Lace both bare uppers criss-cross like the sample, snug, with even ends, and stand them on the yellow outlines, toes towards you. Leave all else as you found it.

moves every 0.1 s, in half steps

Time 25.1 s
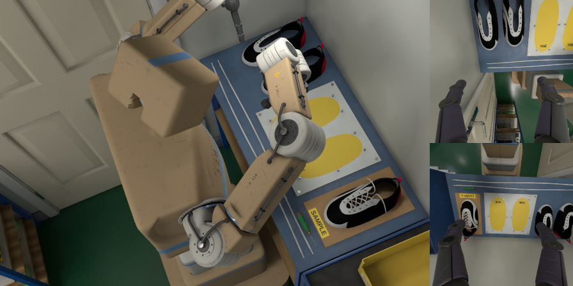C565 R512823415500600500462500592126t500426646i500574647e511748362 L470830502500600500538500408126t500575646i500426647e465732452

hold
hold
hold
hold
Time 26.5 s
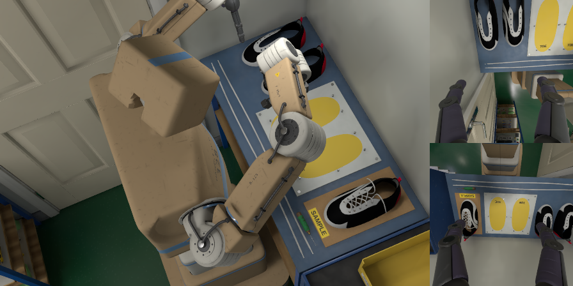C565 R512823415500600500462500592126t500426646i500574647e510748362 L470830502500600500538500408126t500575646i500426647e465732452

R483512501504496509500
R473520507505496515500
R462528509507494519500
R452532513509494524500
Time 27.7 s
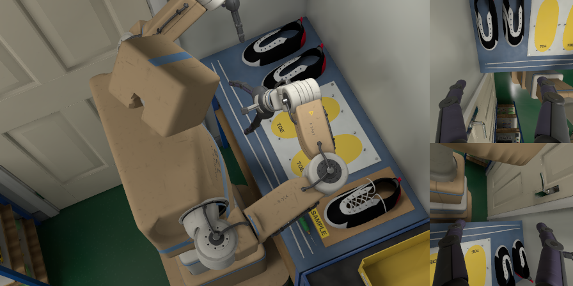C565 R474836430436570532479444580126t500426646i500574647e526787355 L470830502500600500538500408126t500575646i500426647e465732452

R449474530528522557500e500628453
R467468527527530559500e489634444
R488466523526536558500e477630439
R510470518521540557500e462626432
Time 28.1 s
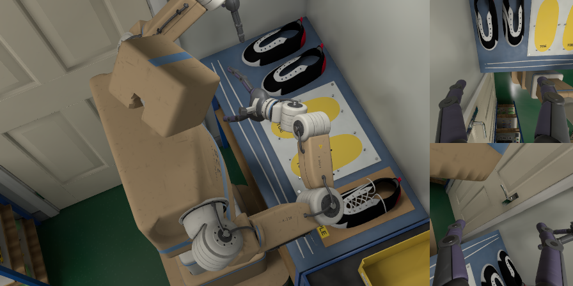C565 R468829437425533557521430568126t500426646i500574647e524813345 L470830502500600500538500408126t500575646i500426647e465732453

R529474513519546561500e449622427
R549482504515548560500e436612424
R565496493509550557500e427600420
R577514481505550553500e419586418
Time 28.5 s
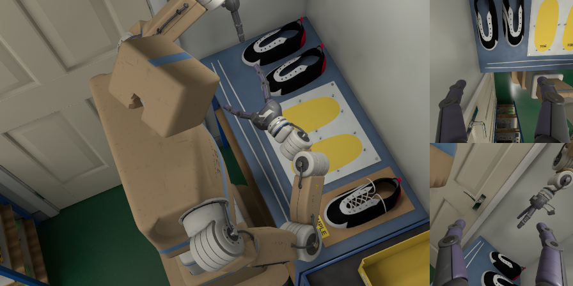C565 R478826439439502579563440549126t500426646i500574647e512836330 L470830502500600500538500408126t500575646i500426647e465732453

R585530468502552550500e411574415
R586544454500552547500e407560415
R584556443494552544500e407548415
R575562435491548537500e411532422
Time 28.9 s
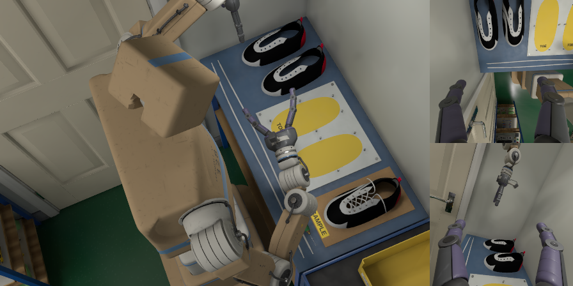C565 R498836429479488597594470517126t500426646i500574647e493849312 L470830502500600500538500408126t500575646i500426647e465732453

R568570427489546533500e412522425
R559570423489542529500
R548568422487538525500
R539562421486534522500
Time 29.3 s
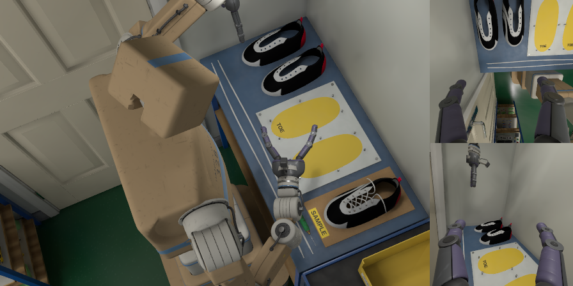C565 R511851413509495599599490491126t500426646i500574647e476852297 L470830502500600500538500408126t500575646i500426647e465732453

R531556425489530519500
R524548435489526514500
R516538444491520511500
R509528454492516509500
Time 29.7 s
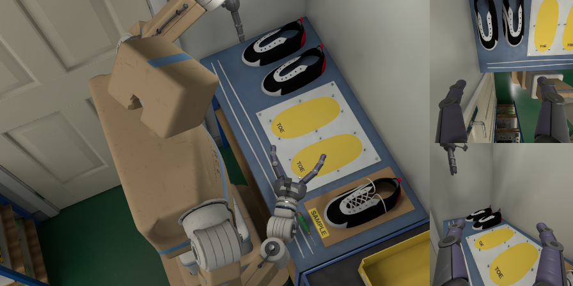C565 R516861400525504597597498475126t500426646i500574647e466849288 L470830502500600500538500408126t500575646i500426647e465732453

R506520466494512506500 L498498499
R504512479496508502500
R499504490
hold
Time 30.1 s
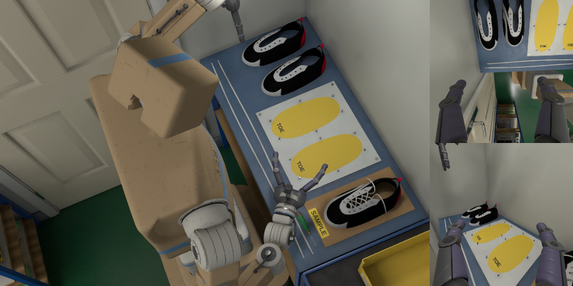C565 R517863396530507595595500470126t500426646i500574647e462848285 L470830502500600500538500408126t500575646i500426647e465732453

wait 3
R497496501
R496494500
hold
hold
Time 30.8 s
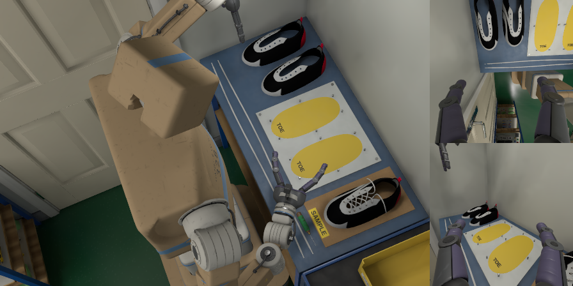C565 R516863396530507595595500470126t500426646i500574647e462848285 L470830502500600500538500408126t500575646i500426647e465732453

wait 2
L501502503501500498500
L508508510504500498500
L517516518506498494500e521526508
L528526524508496491500e531540510
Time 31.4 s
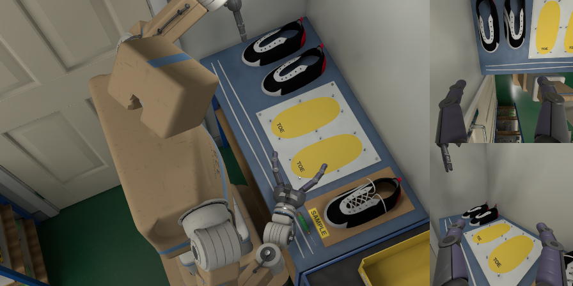C565 R516863396530507595595500470126t500426646i500574647e462848285 L472832504502600502539501408126t500575646i500426647e467734454

L533536530510496487500e538550511
L543546533512498484500e541562513
L547554534511498481500e544576513
L555562529511498478500e545590511
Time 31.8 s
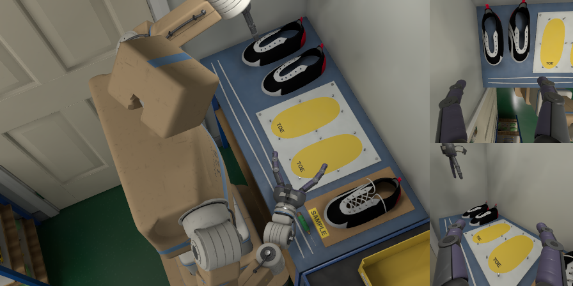C565 R516863396530507595595500470126t500426646i500574647e462848285 L481841511511599509541504409126t500575646i500426647e475746456

L559570522508500475500e542602512
L564578511506502471500e537614509
L572584497502504466500e529622502
L587588480499512460500e519626500
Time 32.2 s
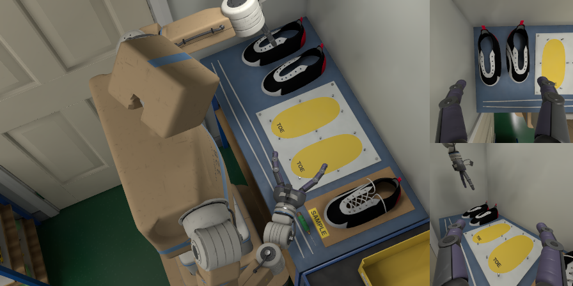C565 R516863396530507595595500470126t500426646i500574647e462848285 L496857513529595512540499409126t500575646i500426647e482769458

L599588460496520453500e507632497
L604580442492524448500e500620493
L600568425489526442500e490612494
L590548422489524437500e483596497
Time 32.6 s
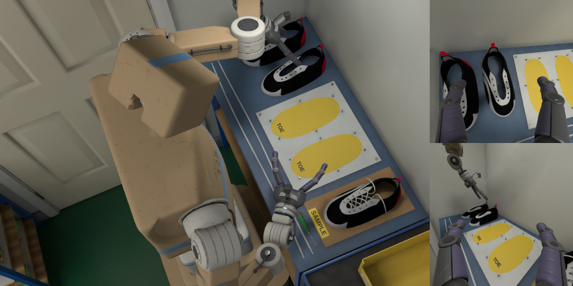C565 R516863396530507595595500470126t500426646i500574647e462848285 L517874502560580499523482404126t500575646i500426647e483793457

L576526425490520435500e480584495
L564508429490516435500e478574494
L551492433489512437500e476566493
L533482438487508441500e478558494
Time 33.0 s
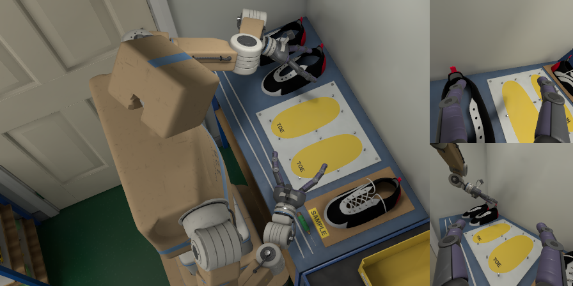C565 R516863396530507595595500470126t500426646i500574647e462848285 L532876487587547485500469405126t500575646i500426647e479808455

L519478446487504445500e478552494
L507476455486502449500e480544495
L499476464487500457500e482536496
L493478473489498465500e485528498
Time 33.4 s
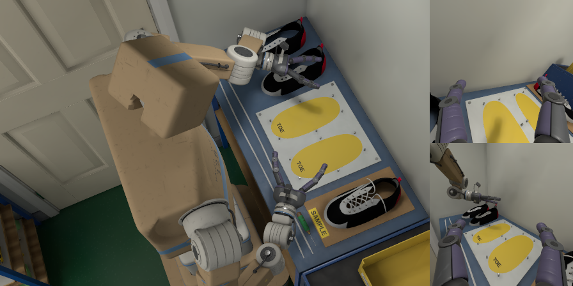C565 R516863396530507595595500470126t500426646i500574647e462848285 L535871477597514480486461409126t500575646i500426647e475818453

L492482483492498474500e488520500
L492486490496498484500e492512502
L494492494498500492500
hold
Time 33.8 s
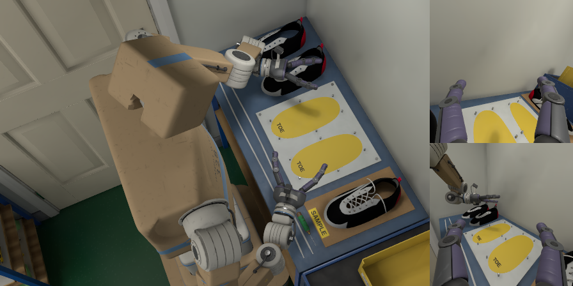C565 R516863396530507595595500470126t500426646i500574647e462848285 L534869475598500481483460410126t500575646i500426647e473821453

hold
hold
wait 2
L496494500
hold
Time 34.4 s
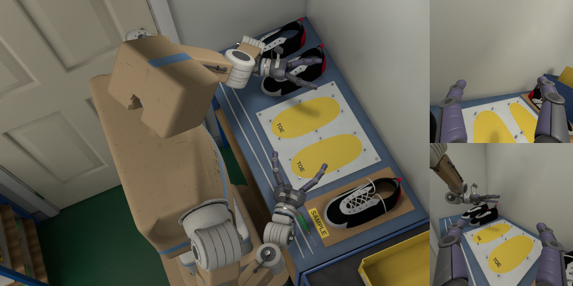C565 R516863396530507595595500470126t500426646i500574647e462848285 L533868475598500480482460410126t500575646i500426647e473821452

L497494498
hold
hold
hold
L496496502503502499500
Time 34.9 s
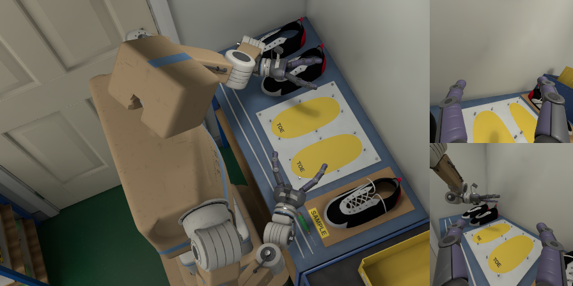C565 R516863396530507595595500470126t500426646i500574647e462848285 L533868474598500480482460410126t500575646i500426647e473821452

L496494510511506497500
L497492517524512498500
L497490524537518497500e498498515
L499488532549526497500e497498520
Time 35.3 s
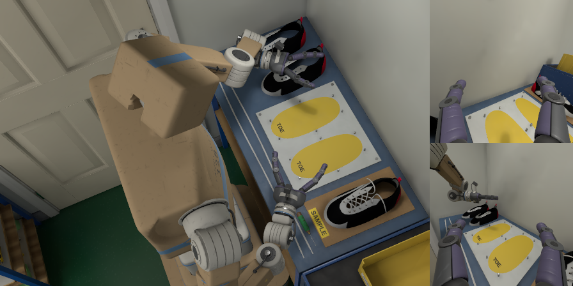C565 R516863396530507595595500470126t500426646i500574647e462848285 L533867477596502473474474407126t500575646i500426647e472821454

L499486539562534498500e496500526
L497486543573540500500e494500529
L497486547579546501500e493498531
L497488547585550503500e492498533
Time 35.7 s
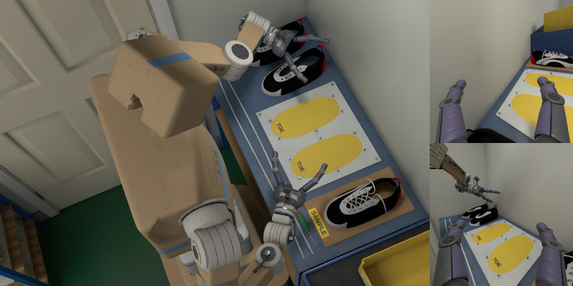C565 R516863396530507595595500470126t500426646i500574647e462848285 L533865487582524449444526421126t500575646i500426647e471821460

L495488546591556504500e490500531
L494490544592560507500e488500530
L494494541593564510500e488500530
L493498535593568512500
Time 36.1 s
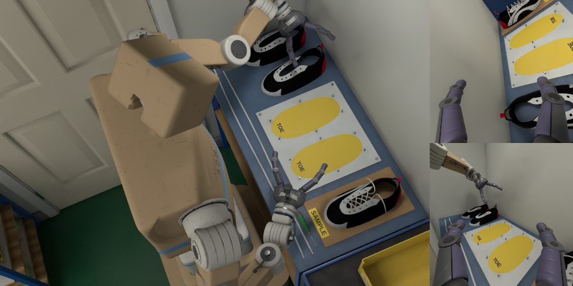C565 R516863396530507595595500470126t500426646i500574647e462848285 L532865495559559445421555474126t500575646i500426647e469821466

L489502529588568514500
L487506520580570514500e487500525
L484512514572568516500e486500527
L481518512564564518500e487500525
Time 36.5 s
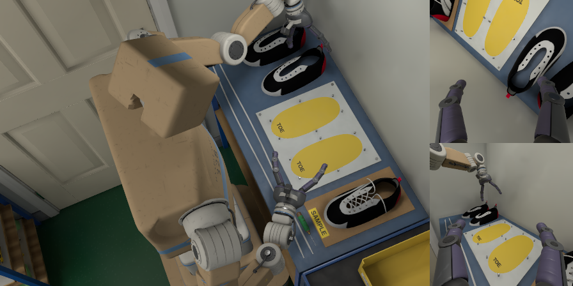C565 R516863396530507595595500470126t500426646i500574647e462848285 L529869501526593472423537552126t500575646i500426647e466822471

L478522510557562518500e489502522
L475520506544554515500e490500517
L475518503536546515500e492500514
L477516503527538514500e494498513
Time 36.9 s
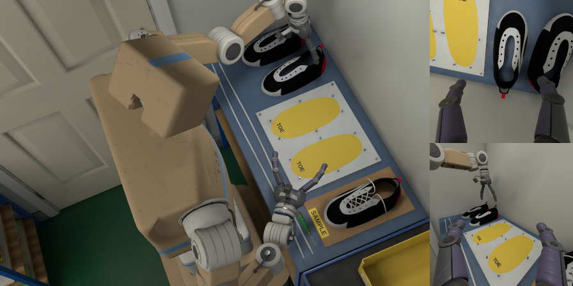C565 R516863396530507595595500470126t500426646i500574647e462848285 L524874504508600497446507584126t500575646i500426647e464823474

L483512501517528510500e496498510
L488504500510516506500e498496508
L493500500
hold
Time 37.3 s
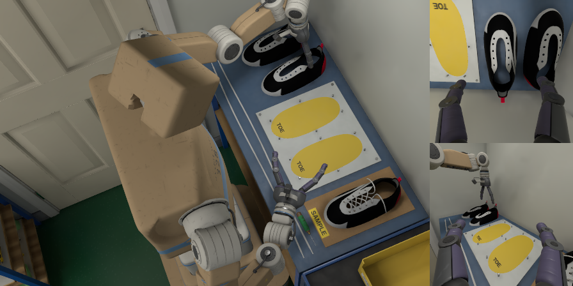C565 R516863396530507595595500470126t500426646i500574647e462848285 L522876504504600503454500589126t500575646i500426647e463823475

hold
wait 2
L498496496
hold
L498496496
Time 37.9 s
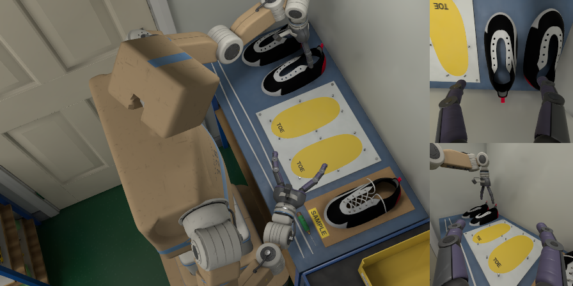C565 R516863396530507595595500470126t500426646i500574647e462848285 L522876504504600502454500589126t500575646i500426647e463823475

hold
hold
hold
L497524498t500495500i500505500
L496554500500502500500
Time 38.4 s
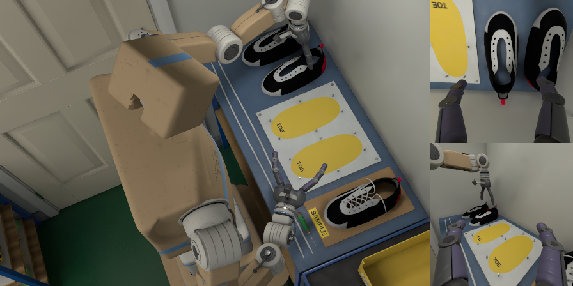C565 R516863396530507595595500470126t500426646i500574647e462848285 L522879504504600502454500589126t500572646i500429647e463823476

L496576500t500495500i500505500
L496586500t500496500i500504500
L496584500i500504500
L496574500t500500501i500503501
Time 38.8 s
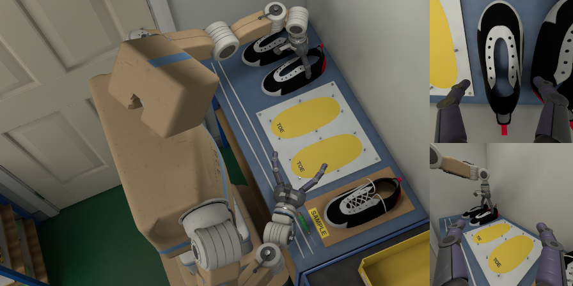C565 R516863396530507595595500470126t500426646i500574647e462848285 L522897504504600502455500589116t500567646i500435647e460823479

L497564501t500495501i500510502
L498556499t500499500i500503500
L499538497t500494501i500510501
L498520499t500500499i500499499
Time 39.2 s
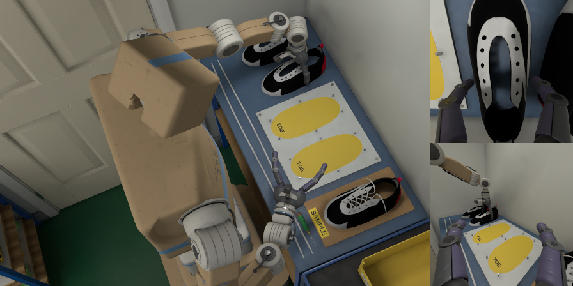C565 R516863396530507595595500470126t500426646i500574647e462848285 L522907504504600502455500589104t500563647i500442648e464819478

Lt500501499i500494499
Lt500503499
Li500495499
Lt500487500i500510500
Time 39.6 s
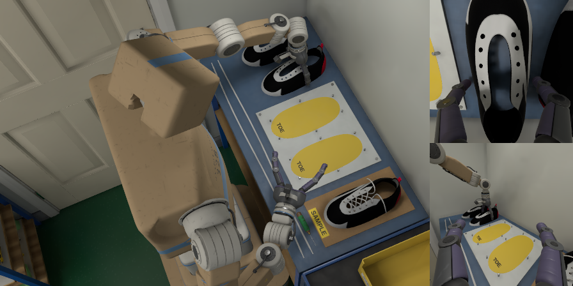C565 R516863396530507595595500470126t500426646i500574647e462848285 L522908504504600502455500589113t500565646i500436647e465818478

Lt500486500i500511500
Li500511500
Lt500503500i500501500
Lt500499501i500510502
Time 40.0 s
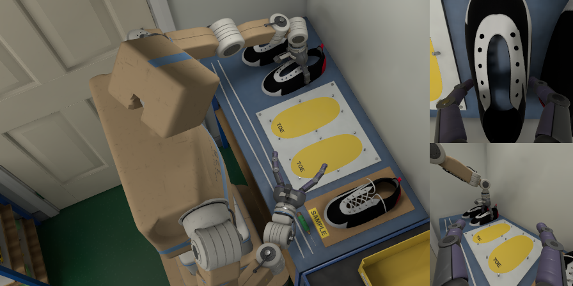C565 R516863396530507595595500470126t500426646i500574647e462848285 L522908504504600502455500589098t500557646i500442647e465818478

Lt500492502i500518502
L495496497t500488501i500519501
Lt500484500i500519500
Lt500484500
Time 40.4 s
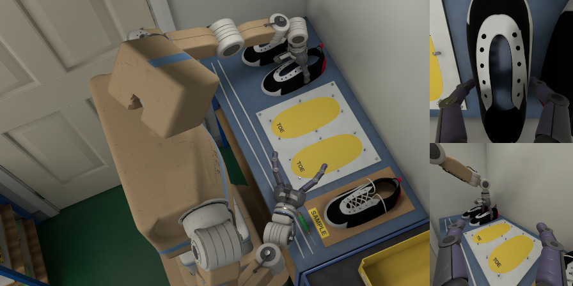C565 R516863396530507595595500470126t500426646i500574647e462848285 L522908504504600502455500589094t500556647i500445648e465819478

Li500520500
hold
hold
L497472498
L496448491500498500500e474526508
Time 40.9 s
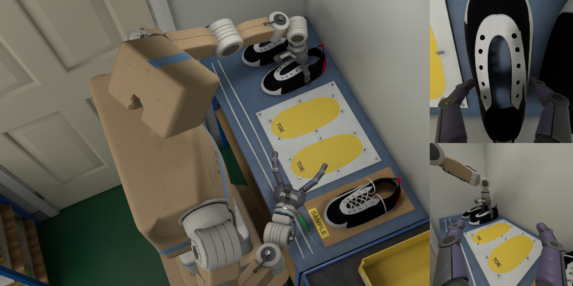C565 R516863396530507595595500470126t500426646i500574647e462848285 L522905504504600503455500589094t500555647i500445647e464819478

L499440460500484500500e469548486
L499448429500468500500
L498462431500466500500
L497476451500476500500
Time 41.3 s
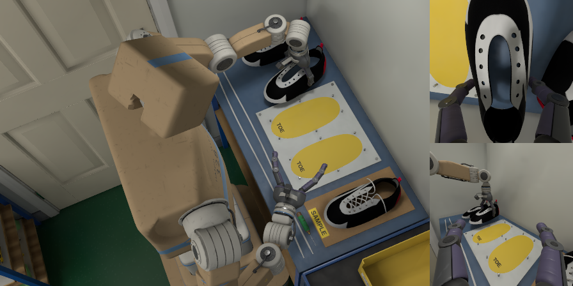C565 R516863396530507595595500470126t500426646i500574647e462848285 L522896493504600504439500579094t500555647i500445647e458830473

L498488473500488500500
hold
hold
hold
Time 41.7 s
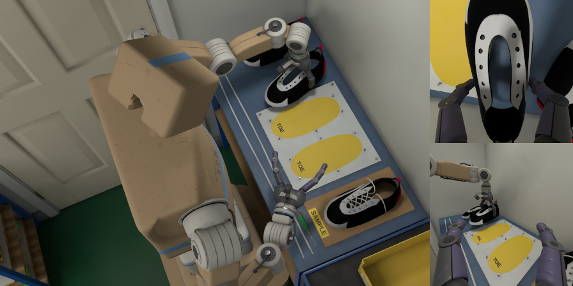C565 R516863396530507595595500470126t500426646i500574647e462848285 L522895491504600504437500577094t500555647i500445647e458832470

hold
hold
Le506490509
Le510480518
L500496500e514470527
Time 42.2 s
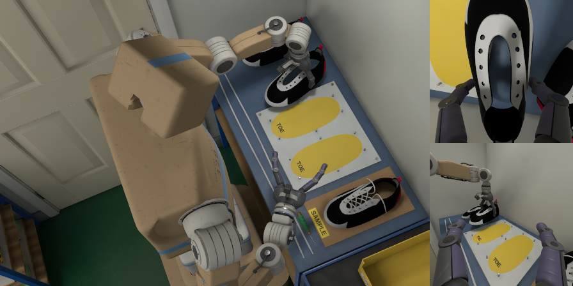C565 R516863396530507595595500470126t500426646i500574647e462848285 L522895491504600504437499577094t500555647i500445647e459830471

Le516466528
Le515468526
L496496500
hold
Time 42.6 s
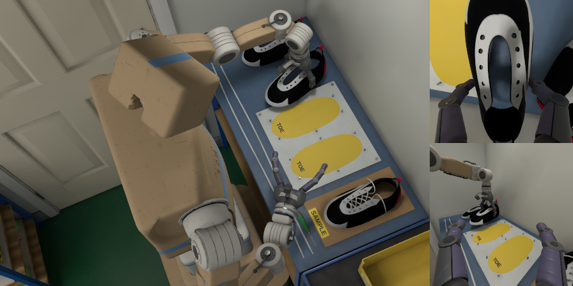C565 R516863396530507595595500470126t500426646i500574647e462848285 L522895491504600504437499577094t500555647i500445647e461825476

hold
hold
hold
Le506490506
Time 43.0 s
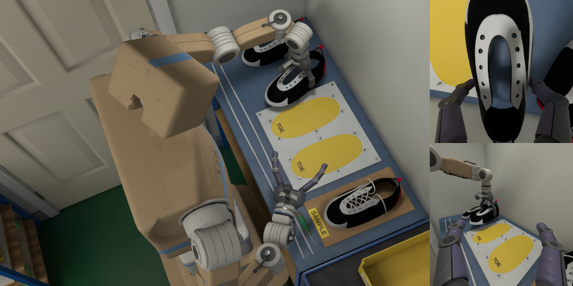C565 R516863396530507595595500470126t500426646i500574647e462848285 L522896491504600504437500577094t500555647i500445647e461825476

Le511476513
Le516468517
Le517464515
L497496498e518464513
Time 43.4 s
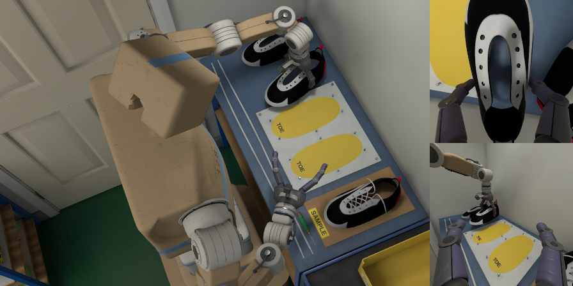C565 R516863396530507595595500470126t500426646i500574647e462848285 L522896491504600504437499577094t500555647i500445647e463820479

Le518464509
L496496484498492499500
L498494445498472499500e509506482
L500496408497450501500
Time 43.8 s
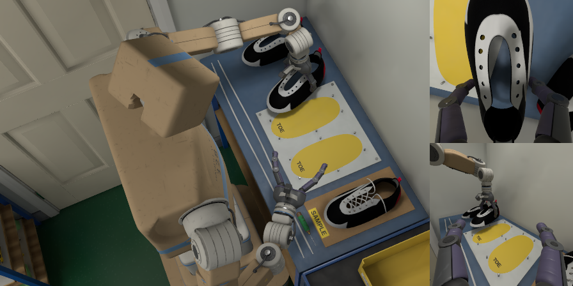C565 R516863396530507595595500470126t500426646i500574647e462848285 L522895484504600504427500569094t500555647i500445647e465818479

L500496397500436500500
L499496398500428500500
L497496397500420500500
L495496396498418499500e507530427
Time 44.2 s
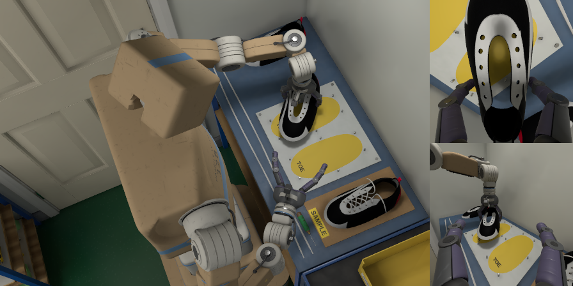C565 R516863396530507595595500470126t500426646i500574647e462848285 L522895463502600505403500523094t500555647i500445647e467824467

L495496396498418499500e503530422
L494498395498422499500
L497506397500432500500
L497516405500444500500
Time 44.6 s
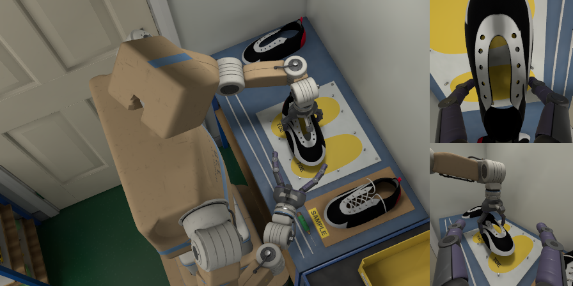C565 R516863396530507595595500470126t500426646i500574647e462848285 L521897441499600505404500471094t500555647i500445647e466830452

L498524433500468500500
L498524461498486499500
L498518487
L497508501
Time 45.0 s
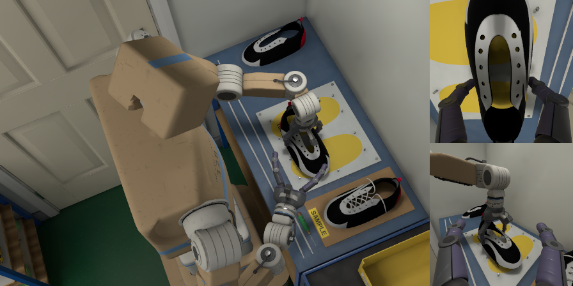C565 R516863396530507595595500470126t500426646i500574647e462848285 L521901434498600505408500461094t500555647i500445647e465831448

L497502505
hold
hold
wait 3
L496498502
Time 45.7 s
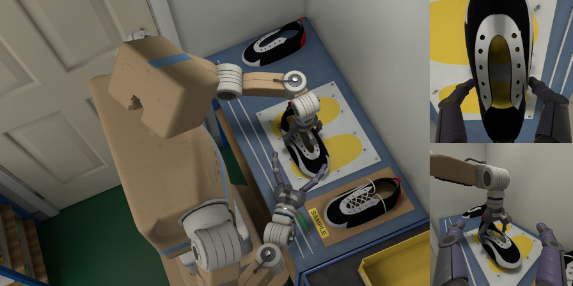C565 R516863396530507595595500470126t500426646i500574647e462848285 L521902435499600504408500461094t500555647i500445647e465831448

hold
hold
hold
L496498502502500501500
L494498506506500501500
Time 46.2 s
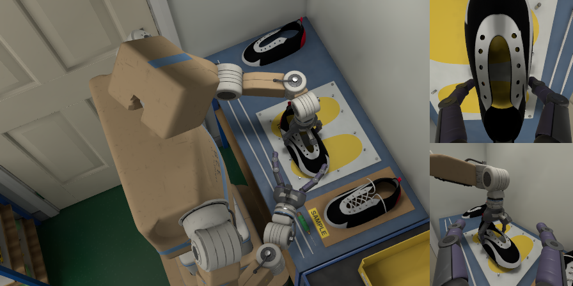C565 R516863396530507595595500470126t500426646i500574647e462848285 L521902435498600505408500461094t500555647i500445647e465831448

L494500506508502502500
L495504504
L497508501502500501500
L497508501
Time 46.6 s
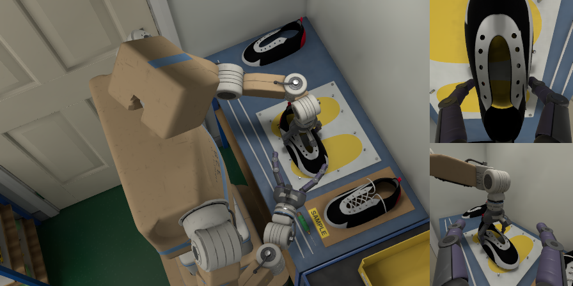C565 R516863396530507595595500470126t500426646i500574647e462848285 L521904436497600508408500462094t500555647i500445647e465831448

L497508501
L497510501
L497510501
L497508501
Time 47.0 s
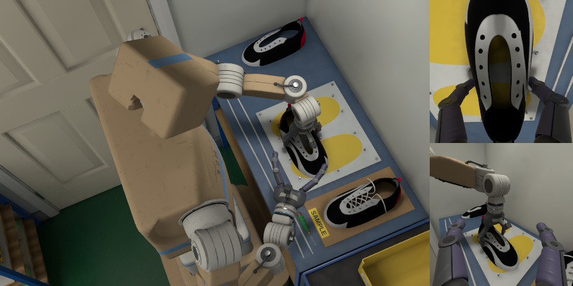C565 R516863396530507595595500470126t500426646i500574647e462848285 L521906436497600508408500462094t500555647i500445647e465831448

L497506501
L497496501
hold
hold
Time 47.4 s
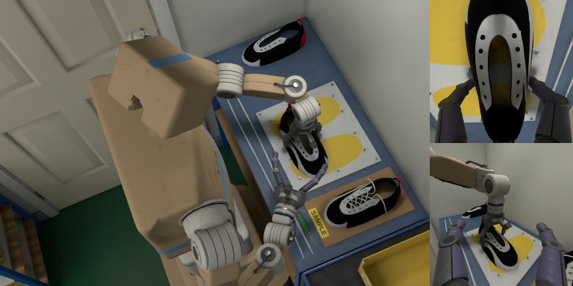C565 R516863396530507595595500470126t500426646i500574647e462848285 L521906436497600508408500462094t500556647i500445647e466831448

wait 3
Lt500490500i500515500
Lt500497500i500504500
Lt500501500i500499500
Lt500503500i500497500
Lt500507500i500495500
Lt500510500i500491500
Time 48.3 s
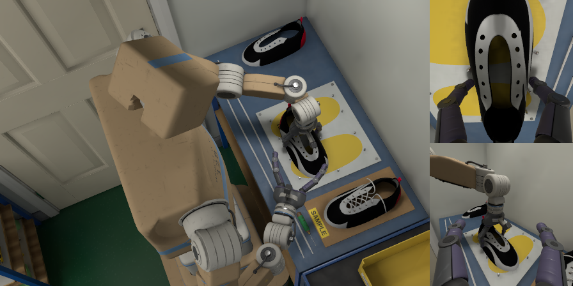C565 R516863396530507595595500470126t500426646i500574647e462848285 L521906436497600508408500462101t500560646i500442647e465831448

Lt500507500i500494500
Lt500503500
Lt500499500
hold
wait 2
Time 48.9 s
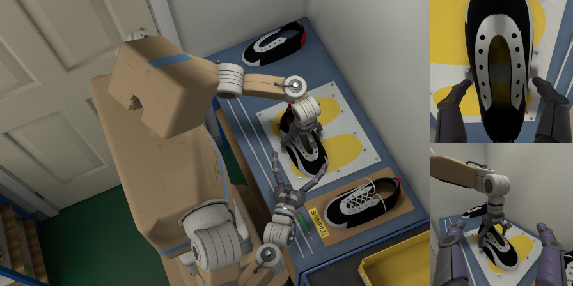C565 R516863396530507595595500470126t500426646i500574647e462848285 L521906436497600508408500462113t500565646i500436647e465831448

hold
Le516482505
Le528466508
Le534458506
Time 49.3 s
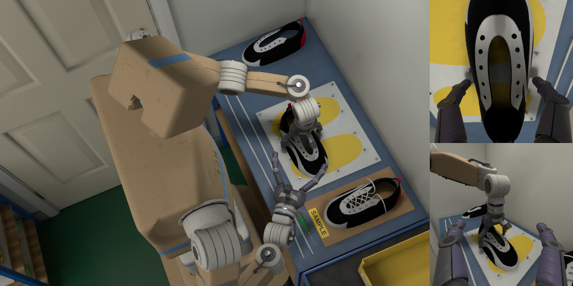C565 R516863396530507595595500470126t500426646i500574647e462848285 L521906436497600509408501462113t500565646i500436647e468828449

Le531458503
Le530458497
L496496500e527460491
Le524462487
